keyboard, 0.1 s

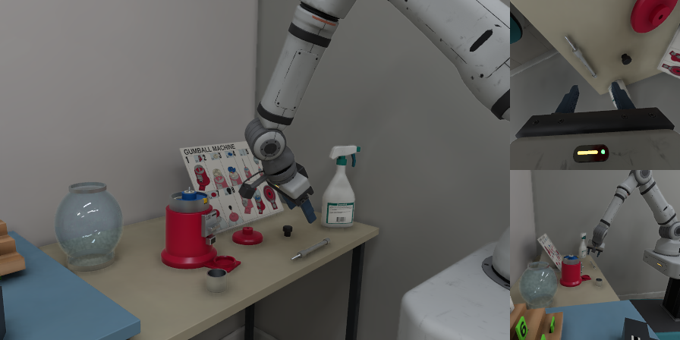R 115 263 887, 41 78 47, -54 -20 82, 60. Camera 372, 1 19 98, 100 -3 0

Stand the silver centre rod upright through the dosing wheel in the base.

> d7 f10 w4 k2 q4 l2
